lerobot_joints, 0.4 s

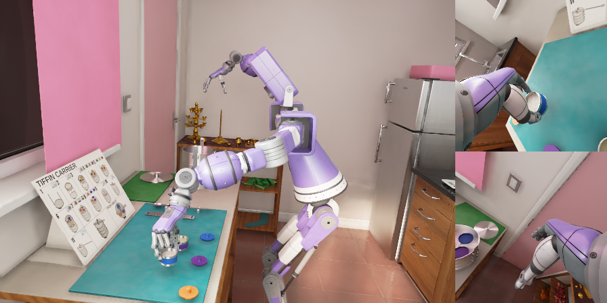R joints 19 124 32 90 115 -76 17, 464 -370 480, 0 0 -100, 100 0 0, 96, tips 15 -12 123, 21 106 124, 4 106 125, -13 107 122. L joints 111 78 -108 65 57 -56 57, 437 692 72, -20 13 -97, -54 -84 0, 29, tips 15 -16 124, 15 -77 126, 6 -44 64, -10 -42 56. Torso joints 446. Base. Camera 197 1581 623, 9 -97 -24, -99 -10 6
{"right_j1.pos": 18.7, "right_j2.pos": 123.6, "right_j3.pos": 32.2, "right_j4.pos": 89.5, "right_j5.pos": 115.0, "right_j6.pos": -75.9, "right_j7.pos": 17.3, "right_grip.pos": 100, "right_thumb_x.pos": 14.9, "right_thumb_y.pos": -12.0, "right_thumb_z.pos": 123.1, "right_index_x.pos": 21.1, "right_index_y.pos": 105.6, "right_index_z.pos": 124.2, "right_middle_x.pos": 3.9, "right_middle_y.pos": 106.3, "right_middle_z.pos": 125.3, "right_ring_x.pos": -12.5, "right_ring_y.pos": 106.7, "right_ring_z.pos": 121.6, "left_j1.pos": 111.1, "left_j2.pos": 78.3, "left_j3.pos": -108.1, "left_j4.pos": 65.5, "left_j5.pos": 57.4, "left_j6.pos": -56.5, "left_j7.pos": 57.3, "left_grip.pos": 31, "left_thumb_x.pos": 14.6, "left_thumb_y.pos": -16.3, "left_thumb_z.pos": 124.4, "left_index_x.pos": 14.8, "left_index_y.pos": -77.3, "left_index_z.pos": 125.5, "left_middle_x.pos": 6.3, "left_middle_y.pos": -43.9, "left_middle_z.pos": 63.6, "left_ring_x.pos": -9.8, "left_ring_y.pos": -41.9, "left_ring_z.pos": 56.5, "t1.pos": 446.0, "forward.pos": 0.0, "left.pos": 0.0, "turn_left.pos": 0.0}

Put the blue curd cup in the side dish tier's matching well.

{"right_j1.pos": 18.7, "right_j2.pos": 123.6, "right_j3.pos": 32.2, "right_j4.pos": 89.5, "right_j5.pos": 115.0, "right_j6.pos": -75.9, "right_j7.pos": 17.3, "right_grip.pos": 100, "right_thumb_x.pos": 14.9, "right_thumb_y.pos": -12.0, "right_thumb_z.pos": 123.1, "right_index_x.pos": 21.1, "right_index_y.pos": 105.6, "right_index_z.pos": 124.3, "right_middle_x.pos": 3.9, "right_middle_y.pos": 106.3, "right_middle_z.pos": 125.3, "right_ring_x.pos": -12.6, "right_ring_y.pos": 106.7, "right_ring_z.pos": 121.6, "left_j1.pos": 115.4, "left_j2.pos": 84.9, "left_j3.pos": -103.0, "left_j4.pos": 88.2, "left_j5.pos": 51.8, "left_j6.pos": -64.6, "left_j7.pos": 54.3, "left_grip.pos": 15, "left_thumb_x.pos": 16.2, "left_thumb_y.pos": -38.5, "left_thumb_z.pos": 120.3, "left_index_x.pos": 17.2, "left_index_y.pos": -55.1, "left_index_z.pos": 121.2, "left_middle_x.pos": 6.3, "left_middle_y.pos": -44.3, "left_middle_z.pos": 62.9, "left_ring_x.pos": -9.8, "left_ring_y.pos": -41.5, "left_ring_z.pos": 56.7, "t1.pos": 446.0, "forward.pos": 0.1, "left.pos": -0.1, "turn_left.pos": 0.0}
